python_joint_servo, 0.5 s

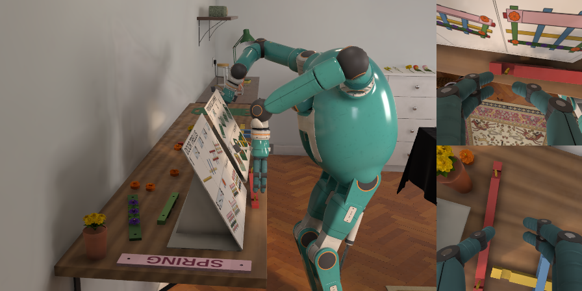R joints 85 88 -80 131 -116 67 -24, 446 -295 114, 42 -6 -91, 6 -99 9, 39, tips 0 -29 145, 12 27 147, -12 27 147. L joints 105 89 -116 106 -91 61 -63, 431 439 58, 5 16 -99, -18 -97 -16, 25, tips 0 12 141, 12 -30 147, -12 -30 147. Torso joints 469. Base. Camera 795 1823 582, -16 -95 -27, -99 17 1
right.servo_j([1.479, 1.534, -1.401, 2.286, -2.021, 1.172, -0.411])
right.gripper.move(0.039)
right.move_thumb(0.000, -0.029, 0.145)
right.move_index(0.012, 0.027, 0.147)
right.move_middle(-0.012, 0.027, 0.147)
left.servo_j([1.829, 1.545, -2.024, 1.853, -1.580, 1.064, -1.106])
left.gripper.move(0.025)
left.move_thumb(0.000, 0.012, 0.141)
left.move_index(0.012, -0.030, 0.147)
left.move_middle(-0.012, -0.030, 0.147)
torso.move(0.469)
base.move(0.000, 0.000, 0.000)

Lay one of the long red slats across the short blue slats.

right.servo_j([1.481, 1.536, -1.400, 2.288, -2.020, 1.173, -0.411])
left.servo_j([1.896, 1.539, -2.017, 1.943, -1.525, 1.103, -0.496])
left.gripper.move(0.039)
left.move_thumb(0.000, 0.029, 0.146)
left.move_index(0.012, -0.027, 0.147)
left.move_middle(-0.012, -0.027, 0.147)
